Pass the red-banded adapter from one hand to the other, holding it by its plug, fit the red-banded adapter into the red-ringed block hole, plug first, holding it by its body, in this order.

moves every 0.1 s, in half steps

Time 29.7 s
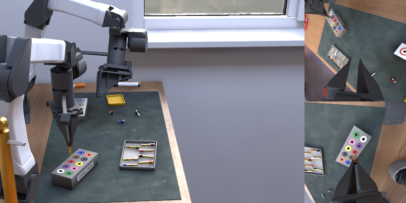C526 R445673536496600499404496471008 L459662594494583444473552581022

R500510498
hold
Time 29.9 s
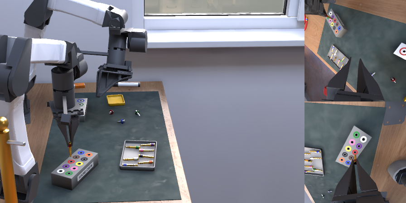C526 R445673535495600499404495471008 L459662594494583444473552581022

hold
R500510498
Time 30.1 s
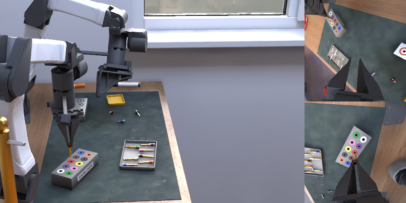C526 R445673535495600499404495471008 L459662594494583444473552581022

R502512498497500504500
R503514496
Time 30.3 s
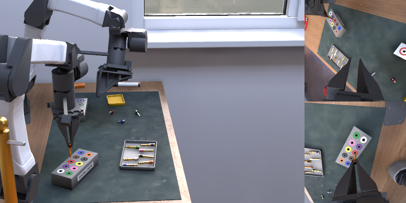C526 R445674535495600499404495471008 L459662594494583444473552581022

R501516496
R501518496498500502500
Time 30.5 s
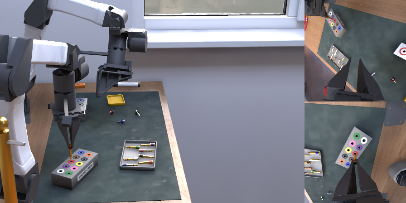C526 R445675535495600498404494471008 L459662594494583444473552581022

R501518496
R500518498
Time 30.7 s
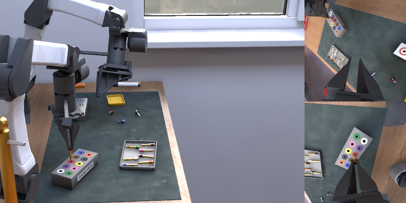C526 R445676535495600498404494471008 L459662594494583444473552581022

R498520498
R498520498
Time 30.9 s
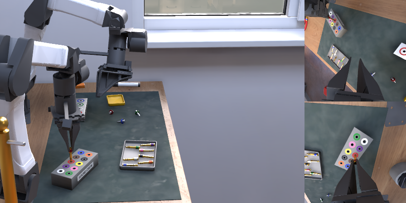C526 R445677535495600498404494471008 L459662594494583444473552581022

R498520498
R498520498
